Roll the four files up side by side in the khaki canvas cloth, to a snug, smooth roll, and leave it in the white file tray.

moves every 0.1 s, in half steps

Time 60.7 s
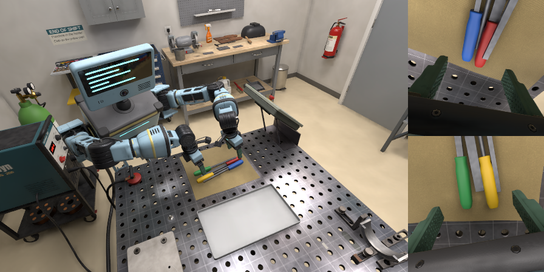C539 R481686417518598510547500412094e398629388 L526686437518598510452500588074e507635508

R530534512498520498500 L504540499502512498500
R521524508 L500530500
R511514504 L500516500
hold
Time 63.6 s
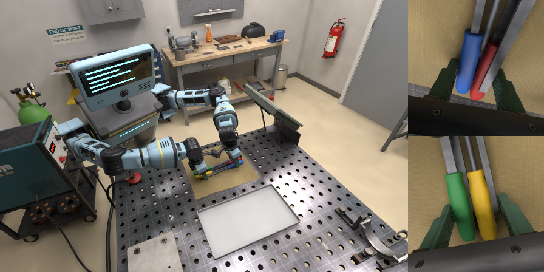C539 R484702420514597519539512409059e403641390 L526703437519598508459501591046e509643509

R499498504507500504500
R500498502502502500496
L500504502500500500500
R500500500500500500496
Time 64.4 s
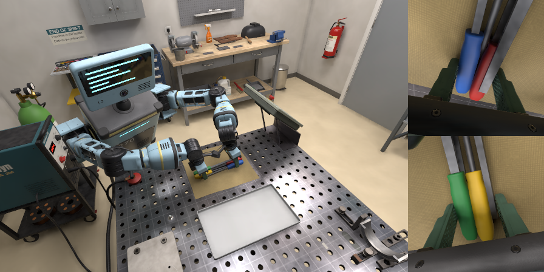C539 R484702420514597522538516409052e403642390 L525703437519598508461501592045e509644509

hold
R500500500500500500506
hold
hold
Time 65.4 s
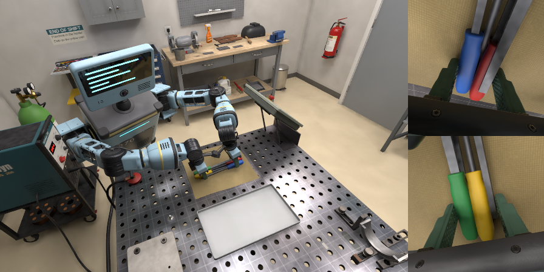C539 R484702420514597522538515409051e403642390 L525703437519598508461501592045e509644509

hold
hold
hold
hold
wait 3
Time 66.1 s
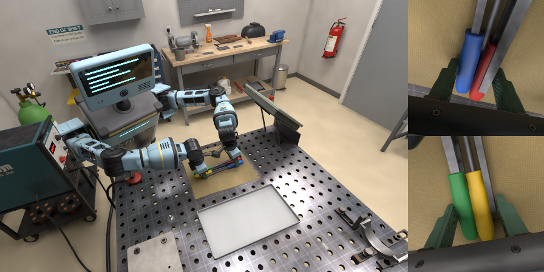C539 R484702420514597522538515409051e403642390 L525703437519598508461500592045e509644509

hold
hold
hold
hold
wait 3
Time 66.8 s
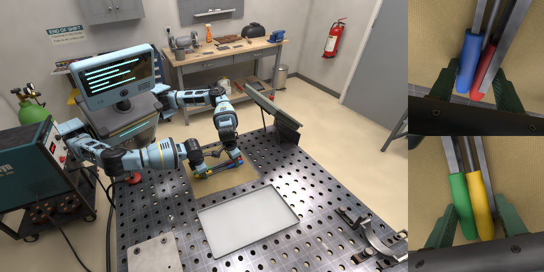C539 R484702420514597522538515409051e403642390 L525703437519598508461500592045e509644509

hold
hold
hold
hold
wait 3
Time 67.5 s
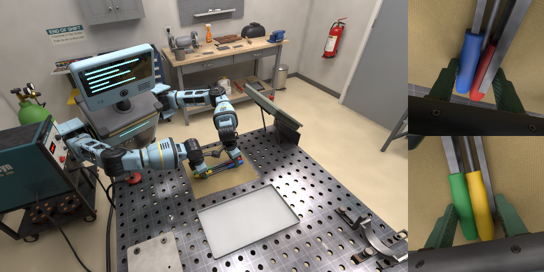C539 R484702420514597522538515409051e403642390 L525703437519598508461500592045e509644509

hold
hold
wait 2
R500504502496500499500 L500502500500500500500
R499506504491502496500 L500502500502502500500
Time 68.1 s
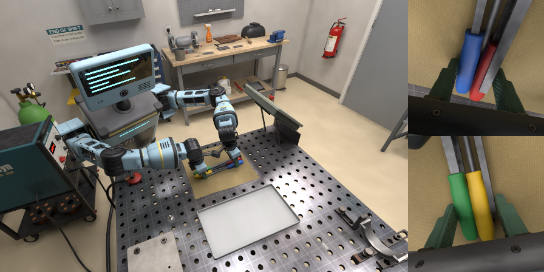C539 R484702420514597520538513408051e403641390 L525703437519598508461500592045e509644509

R499506504489502496500e500484500
R500506502493500496510 L500500500500502500510
R500504502496500497503 L500500498500502500503
R502502500498500500500
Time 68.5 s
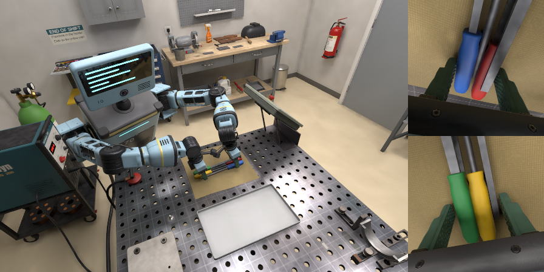C539 R484703421517598515537508408055e402639391 L525703437519598508463499593049e509643509

R502498498498500500497 L500496500
R500496500500500500509 L500496500500500500509
L500496500
R500496500 L500496500
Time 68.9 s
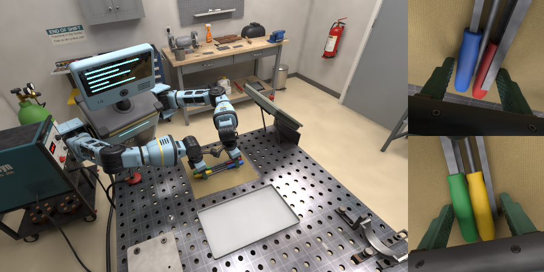C539 R484702421516598514537507407063e402639391 L525703437519598508463499593058e509643509

hold
hold
L500500500
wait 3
R498490498 L498490500
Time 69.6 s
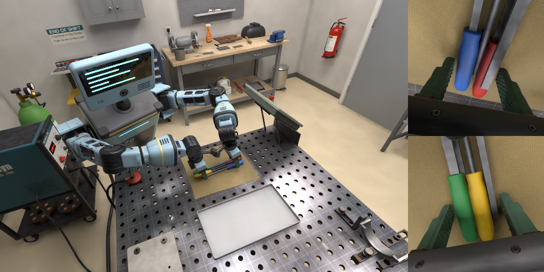C539 R484702421516598514537507407063e402639391 L525702437519598508463499593058e509643509

R496480497 L496480499
R495470495 L495470497
R493466493 L493466495
R495464485498502500500 L499464485
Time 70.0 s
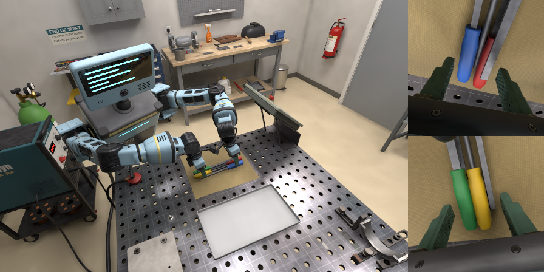C539 R483696420517598514537507407063e401636390 L524697436519598508463499593058e508641509

R499466473496502499500e495488495 L507464475500502500500e493480476
R503474452496502499500e489484492 L521474455500504500500e485484454
R507484432498504500500 L535486438500504500500e481494431
R512500421498504498500 L543504427500504500500e475508420
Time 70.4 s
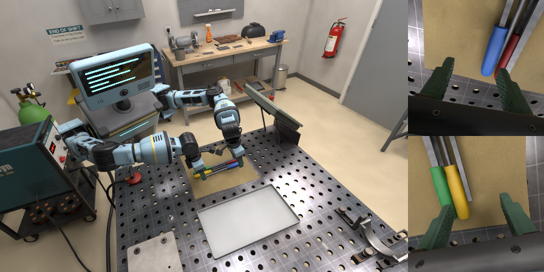C539 R484690408518598512535505406063e399633388 L529691425519598508465499594058e505638499

R514520421496504499496 L543518427498504500496e472516413
R512532437496504499500 L536532440
R509536457496504499496 L529538459500504498496
R505534476496504497500 L517536477500504498500
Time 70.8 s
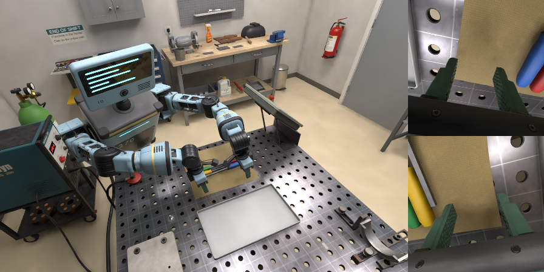C539 R486696397518598509533503406057e399638387 L536696415519598507467499594050e499642483

R502526488496502497496 L508528489498504498496
R501516496 L503518495
R500506500498500500496 L502506498500500500496
hold
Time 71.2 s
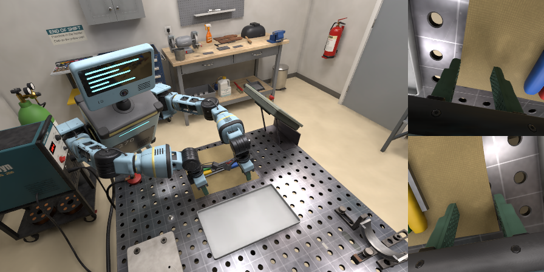C539 R486700395520598507532501405049e399639386 L537700413519598507468500595042e498645481

R500498500500502500496 L500500500500500500496
hold
R500500500500500500496 L500500502500500500496
hold
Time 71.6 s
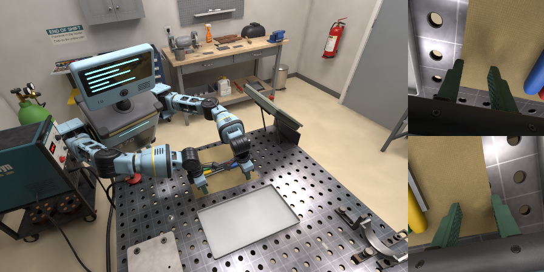C539 R486700395520598507531501405041e399639386 L537700413519598507468500595034e498645481

R500500500500500500496 L500500500
hold
R500502500500500500496 L500504500
R502510502 L500510500
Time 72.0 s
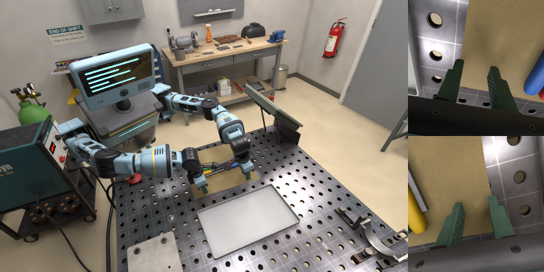C539 R486700395520598507531501405033e399639386 L537701413519598507468500595034e498645481

R504518503 L502516500500502500500
R504518503 L502518500
R504514503 L502514500
R502510502 L502510500
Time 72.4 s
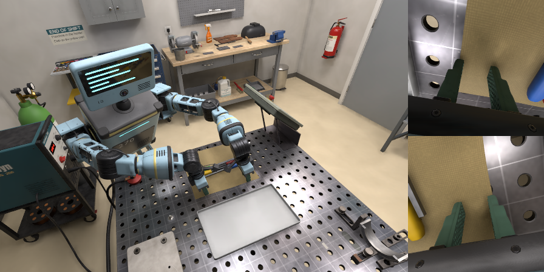C539 R487704396520598507531501405033e400641387 L537704413519598507469500595034e499647481

R502508500 L502508500
R502508500 L502508500
R502510500 L502510500500500500497
hold
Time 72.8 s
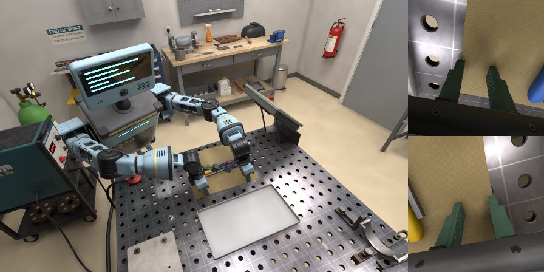C539 R487704396520598507531500405033e400642387 L537704413520598506469500595031e499647481

hold
hold
R502510502 L502512502
R499508504 L501510504
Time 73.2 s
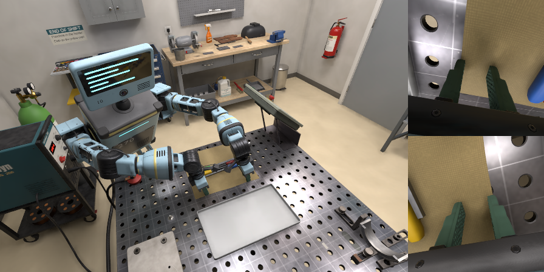C539 R487704396520598507531500405032e400642387 L537704413520598506469500595031e499647482

R498508508500500500496 L499510506502500500496
R498510508 L498510510
R498510510500500500496 L498510512502500500496
R498510510 L498510512500500500496
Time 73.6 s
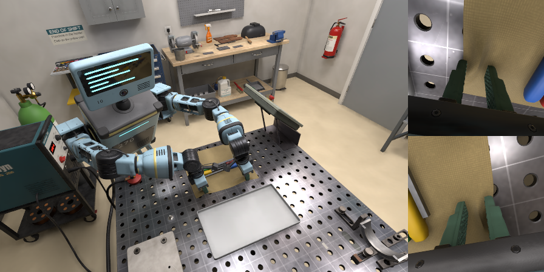C539 R486704398520598507531500405024e400641387 L537704415520598507469500595023e500647483

R496508509500500502496 L500510510
R496510509 L500510510502500500496
R498510508500500500496 L498510510
R499510506 L498510508502500500496
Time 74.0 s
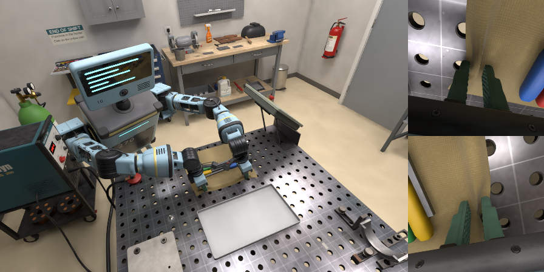C539 R486704399520598506531500405016e399640386 L536704417520598507469500595015e501647486

R499510504502500500496
L502512502502500500496
R500510500500500502497
L502510502500500500497
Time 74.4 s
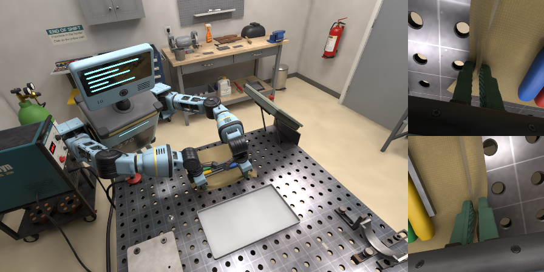C539 R486704400520598507531500405009e399640386 L536704417520598507469500595007e501647486

R500510500500500500497
L502510502502500502497
R500510500500500502497
L502510500502500500500
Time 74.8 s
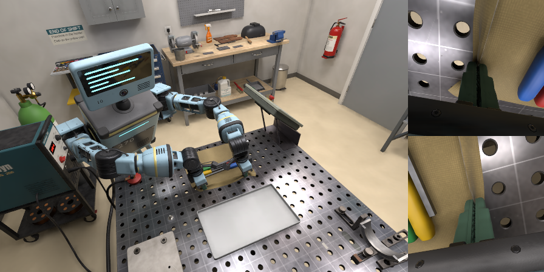C539 R486704400520598506531500405002e399640386 L536704417519598506469500595002e501647487

hold
R500508500502500500506
hold
hold
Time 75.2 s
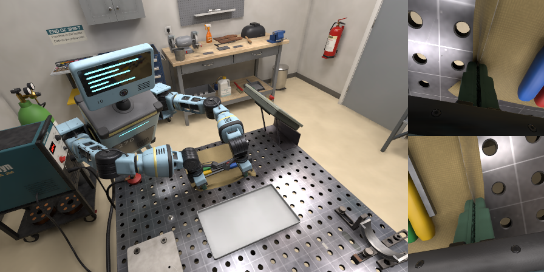C539 R486704400520598507531500405002e399640386 L536704417520598507469500595002e501647486

R499492504 L499494506
R496470509500498502500 L498472510
R492448519 L494446521
R486440530 L487432536
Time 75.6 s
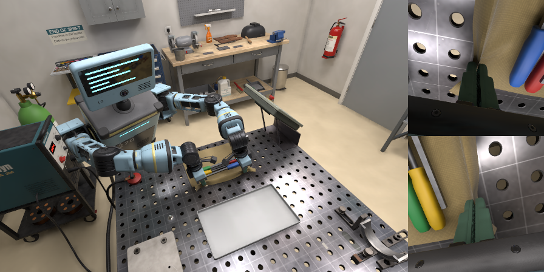C539 R485696403519598507532500405002e399637386 L535697420520598507469499595002e503644490

R481450543 L480440551
R479464553e496482499 L477460563e520472571
R478482559e495472505 L476484571
R477500563 L473506572500498500500
